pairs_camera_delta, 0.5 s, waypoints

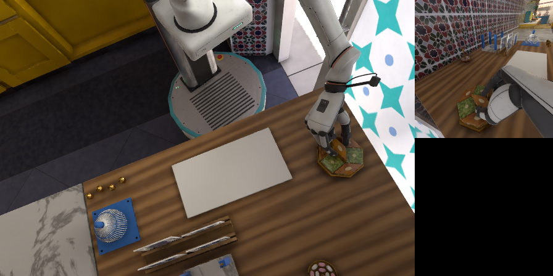R 444 29 928, 53 70 48, -77 63 -7, 17, tips 21 40 176, 22 93 179, 9 62 98, -14 58 87, -31 57 79. Base. Camera 1011, -18 -32 -93

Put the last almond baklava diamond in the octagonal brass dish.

position x=+1 y=+1 z=+3 rotation rx=+0.0 ry=-0.1 rz=+0.0 grip=+12 thumb thumb_x=+0 thumb_y=-9 thumb_z=+0 index index_x=-1 index_y=+9 index_z=-1 middle middle_x=+0 middle_y=+0 middle_z=+3 ring ring_x=+0 ring_y=+0 ring_z=+3 little little_x=+0 little_y=-1 little_z=+2 | base forward=+0 left=+0 turn_left=+0.0
